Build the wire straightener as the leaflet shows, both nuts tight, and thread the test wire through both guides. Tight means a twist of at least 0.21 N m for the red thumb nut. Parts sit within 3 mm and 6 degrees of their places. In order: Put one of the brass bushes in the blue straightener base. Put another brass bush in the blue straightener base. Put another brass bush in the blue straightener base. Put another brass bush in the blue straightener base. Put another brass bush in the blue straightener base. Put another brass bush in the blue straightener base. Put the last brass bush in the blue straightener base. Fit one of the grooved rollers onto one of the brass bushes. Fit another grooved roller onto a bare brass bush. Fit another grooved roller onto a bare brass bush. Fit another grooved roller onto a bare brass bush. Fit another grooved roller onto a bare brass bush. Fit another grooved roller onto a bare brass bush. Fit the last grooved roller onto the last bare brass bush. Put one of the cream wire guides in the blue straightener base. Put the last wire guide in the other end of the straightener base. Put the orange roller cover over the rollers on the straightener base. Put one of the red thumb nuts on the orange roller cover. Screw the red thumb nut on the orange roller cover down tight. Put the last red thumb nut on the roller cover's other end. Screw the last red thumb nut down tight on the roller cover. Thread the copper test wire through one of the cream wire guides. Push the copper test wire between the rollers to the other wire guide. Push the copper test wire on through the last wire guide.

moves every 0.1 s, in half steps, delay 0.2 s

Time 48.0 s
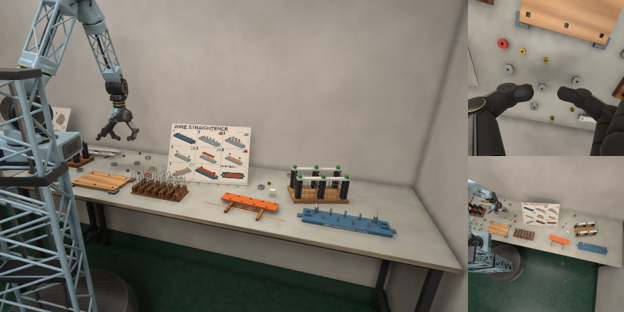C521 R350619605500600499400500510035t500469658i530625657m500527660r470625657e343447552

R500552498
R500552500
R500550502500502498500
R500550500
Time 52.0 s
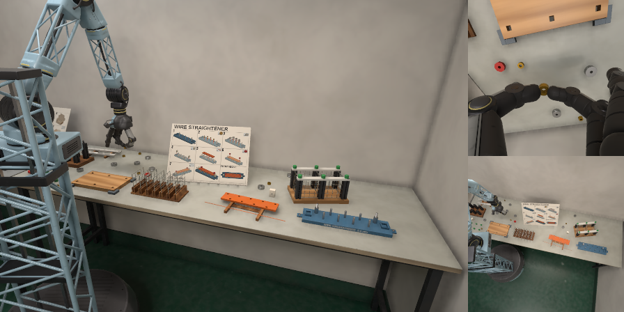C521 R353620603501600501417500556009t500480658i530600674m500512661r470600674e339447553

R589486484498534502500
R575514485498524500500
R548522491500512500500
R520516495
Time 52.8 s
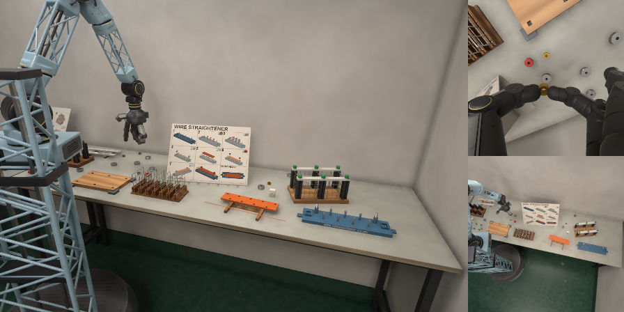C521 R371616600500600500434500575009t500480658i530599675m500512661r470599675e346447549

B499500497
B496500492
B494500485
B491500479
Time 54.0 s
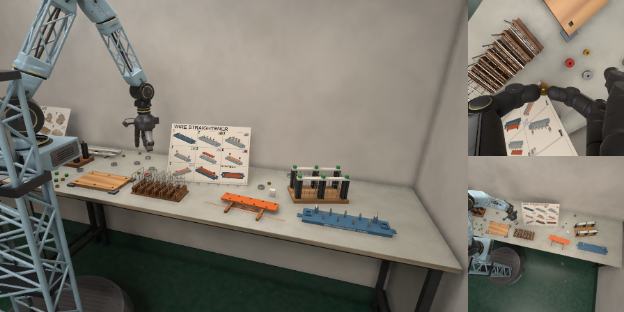C521 R394616568500600500454500589009t500480658i530599675m500512661r470599675e357447524

B472502434
B470502433
B469502430
B468502427
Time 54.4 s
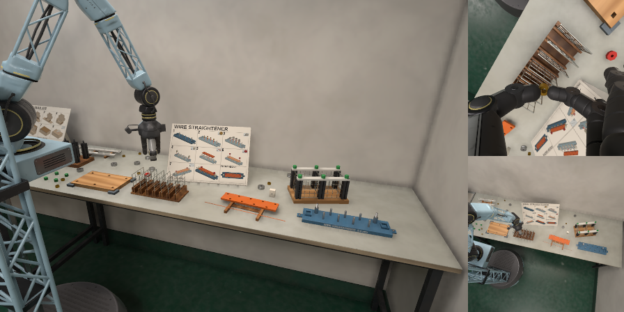C521 R408617537500600500472500596009t500480658i530599675m500512661r470599675e362447502

B467502424
B467503422
B466503420
B466503422
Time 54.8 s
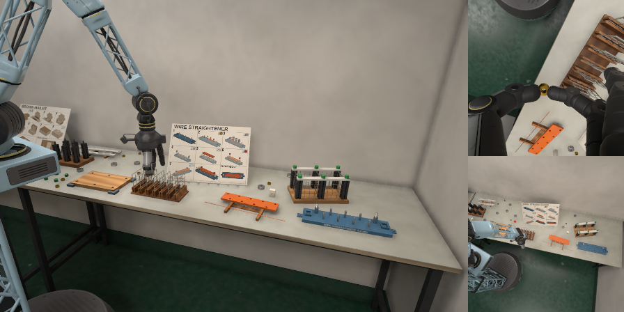C521 R415617498500600500495500600009t500480658i530599675m500512661r470599675e363447474

B465503422
B465503421
B466503422
B467503423
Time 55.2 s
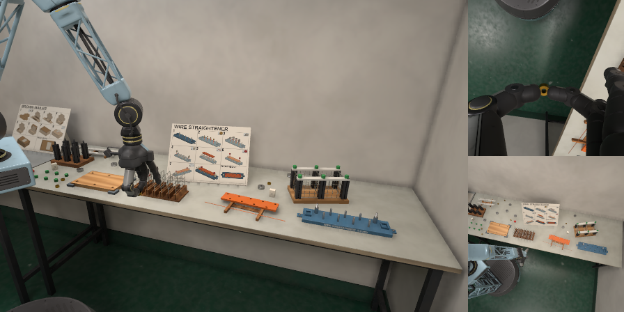C521 R413617457500600500519500598009t500480658i530599675m500512661r470599675e356447446

B467503425
B468503426
B469503429
B470503432
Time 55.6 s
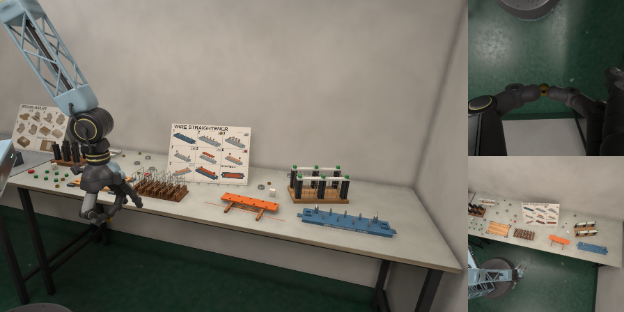C521 R403617423500600500539500592009t500480658i530599675m500512661r470599675e347447427

B471502436
B473502439
B475502441
B477502445
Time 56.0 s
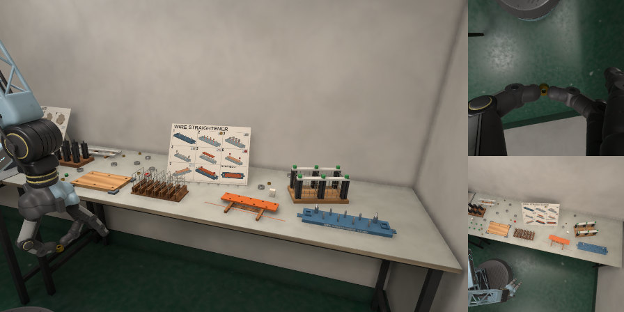C521 R384616389500600500559500581009t500480658i530599675m500512661r470599675e328447403

B478502451
R500498502 B480502456
B483501462
B486501467
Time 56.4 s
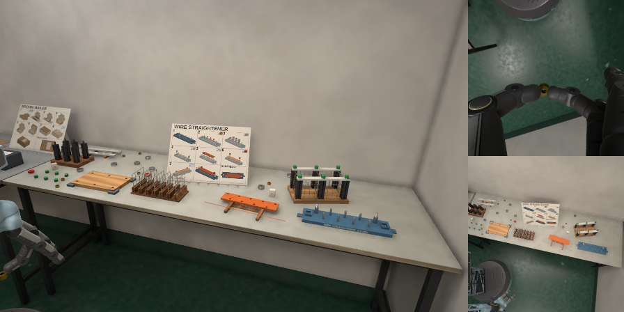C521 R369616370500600500570500571009t500480658i530599675m500512661r470599675e317447393

B488501470
B490501475
R500500502 B493501482
R502500504 B495501488
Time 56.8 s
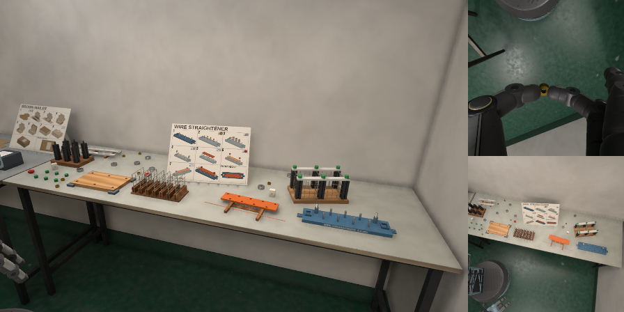C521 R356616358500600500577500564009t500480658i530599675m500512661r470599675e305447386

B498501493
B502501498
B507501501
B513501504
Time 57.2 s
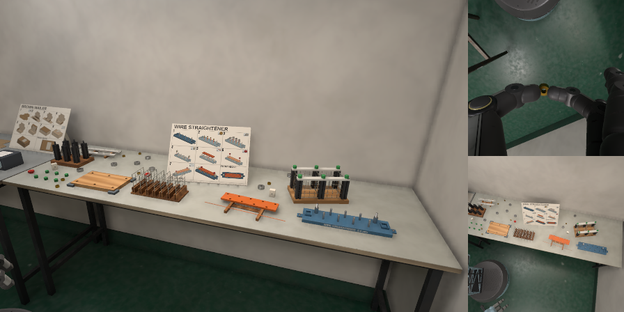C521 R354616357500600500578500562009t500480658i530599675m500512661r470599675e304447385

B520501506
B527501507
B533501509
B538501511
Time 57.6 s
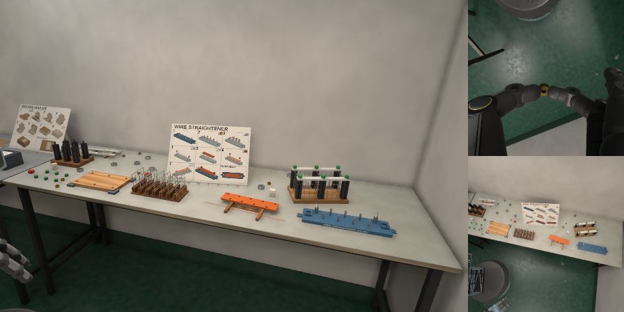C521 R365616361500600500576500565009t500480658i530599675m500512661r470599675e314447387

B543501514
B548500517
B553500520
B558501525
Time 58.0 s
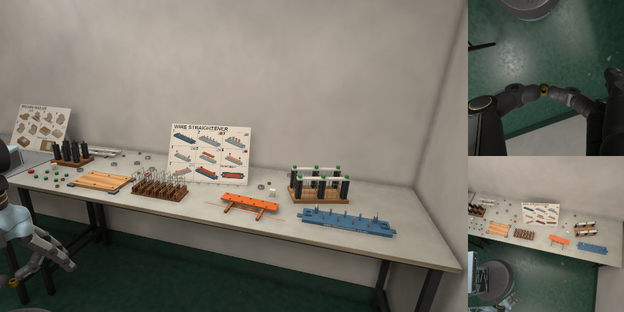C521 R387616370500600500571500570009t500480658i530599675m500512661r470599675e334447393

R502500502 B562501528
B565501529
B567501532
R500500500500498500500 B569501534
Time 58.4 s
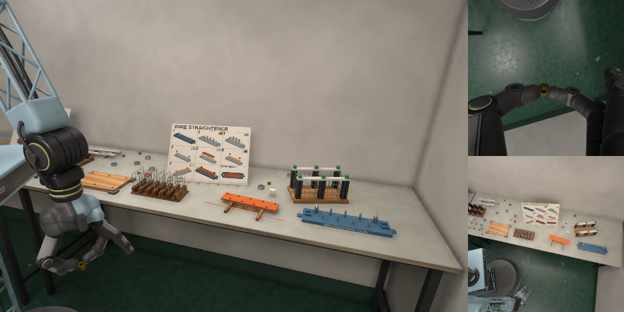C521 R414616382500600500565500576009t500480658i530599675m500512661r470599675e356447399

B571501535
B572501537
B572501539
B572502540
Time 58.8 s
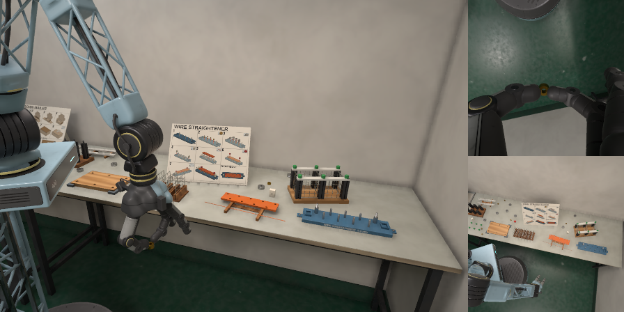C521 R453616405500600500555500584009t500480658i530599675m500512661r470599675e396447417

B572502540
B571502538
B569502537
B566502536
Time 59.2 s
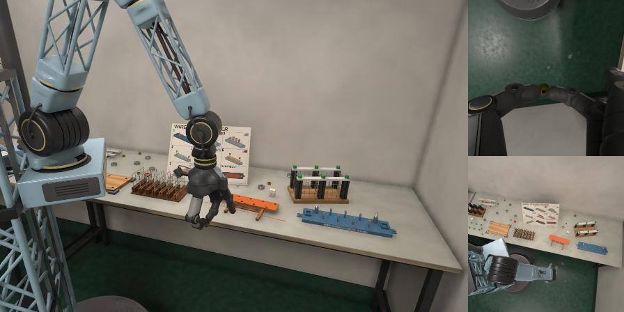C521 R485616431500600500545500589009t500480658i530599675m500512661r470599675e428447436

B563501534
B559501532
B555501531
B551501529
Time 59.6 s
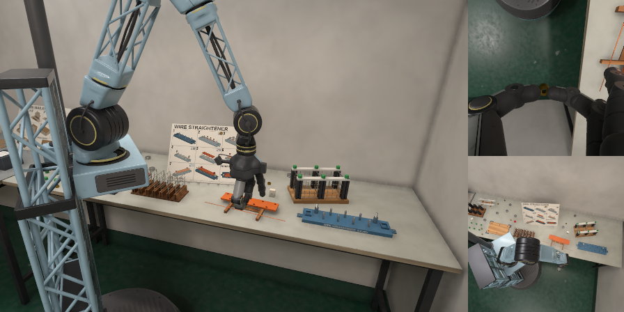C521 R511616456500600500535500593009t500480658i530599675m500512661r470599675e454447456

B546501526
B541501522
B536501519
B530500516
